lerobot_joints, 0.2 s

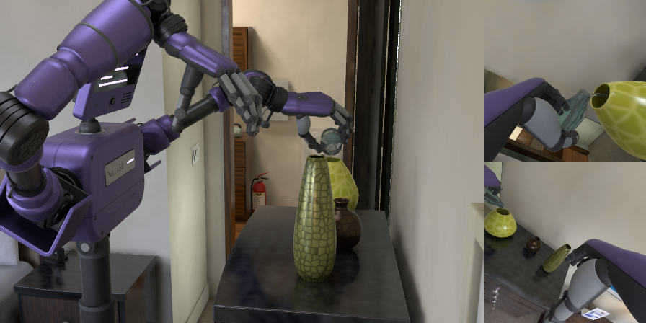R joints 151 54 -95 105 107 -100 52, 551 -372 404, 0 0 -100, 100 0 0, 168, tips 26 -19 216, 37 182 218, 7 183 219, -22 184 213, -49 181 180. L joints 121 31 -95 106 51 -97 63, 837 250 243, 38 44 -81, -91 2 -41, 68, tips 28 -34 218, 37 -128 219, 7 -129 219, -22 -125 213, -48 -125 191. Torso joints 723. Camera 863 -1757 646, -17 96 -23, 99 17 -1
{"right_j1.pos": 151.0, "right_j2.pos": 53.5, "right_j3.pos": -95.2, "right_j4.pos": 105.1, "right_j5.pos": 106.7, "right_j6.pos": -99.6, "right_j7.pos": 52.3, "right_grip.pos": 100, "right_thumb_x.pos": 26.2, "right_thumb_y.pos": -18.5, "right_thumb_z.pos": 216.2, "right_index_x.pos": 36.9, "right_index_y.pos": 182.3, "right_index_z.pos": 218.3, "right_middle_x.pos": 6.9, "right_middle_y.pos": 183.1, "right_middle_z.pos": 219.3, "right_ring_x.pos": -21.9, "right_ring_y.pos": 183.8, "right_ring_z.pos": 212.8, "right_little_x.pos": -49.1, "right_little_y.pos": 180.7, "right_little_z.pos": 180.0, "left_j1.pos": 121.1, "left_j2.pos": 30.9, "left_j3.pos": -95.0, "left_j4.pos": 106.0, "left_j5.pos": 51.3, "left_j6.pos": -97.5, "left_j7.pos": 63.3, "left_grip.pos": 41, "left_thumb_x.pos": 28.3, "left_thumb_y.pos": -33.9, "left_thumb_z.pos": 217.6, "left_index_x.pos": 36.7, "left_index_y.pos": -127.6, "left_index_z.pos": 219.4, "left_middle_x.pos": 6.8, "left_middle_y.pos": -128.8, "left_middle_z.pos": 219.4, "left_ring_x.pos": -21.7, "left_ring_y.pos": -125.3, "left_ring_z.pos": 212.7, "left_little_x.pos": -48.1, "left_little_y.pos": -124.7, "left_little_z.pos": 191.1, "t1.pos": 722.7}

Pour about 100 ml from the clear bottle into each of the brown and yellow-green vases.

{"right_j1.pos": 151.0, "right_j2.pos": 53.7, "right_j3.pos": -95.2, "right_j4.pos": 105.2, "right_j5.pos": 106.7, "right_j6.pos": -99.6, "right_j7.pos": 52.3, "right_grip.pos": 100, "right_thumb_x.pos": 26.1, "right_thumb_y.pos": -18.5, "right_thumb_z.pos": 216.2, "right_index_x.pos": 36.9, "right_index_y.pos": 182.3, "right_index_z.pos": 218.3, "right_middle_x.pos": 6.9, "right_middle_y.pos": 183.1, "right_middle_z.pos": 219.3, "right_ring_x.pos": -21.9, "right_ring_y.pos": 183.8, "right_ring_z.pos": 212.8, "right_little_x.pos": -49.1, "right_little_y.pos": 180.7, "right_little_z.pos": 180.0, "left_j1.pos": 121.7, "left_j2.pos": 30.6, "left_j3.pos": -95.6, "left_j4.pos": 106.0, "left_j5.pos": 51.6, "left_j6.pos": -97.5, "left_j7.pos": 63.3, "left_grip.pos": 32, "left_thumb_x.pos": 29.4, "left_thumb_y.pos": -73.0, "left_thumb_z.pos": 208.5, "left_index_x.pos": 36.3, "left_index_y.pos": -106.7, "left_index_z.pos": 215.3, "left_middle_x.pos": 6.9, "left_middle_y.pos": -116.5, "left_middle_z.pos": 216.3, "left_ring_x.pos": -21.6, "left_ring_y.pos": -122.1, "left_ring_z.pos": 212.1, "left_little_x.pos": -48.1, "left_little_y.pos": -124.5, "left_little_z.pos": 191.1, "t1.pos": 723.5}
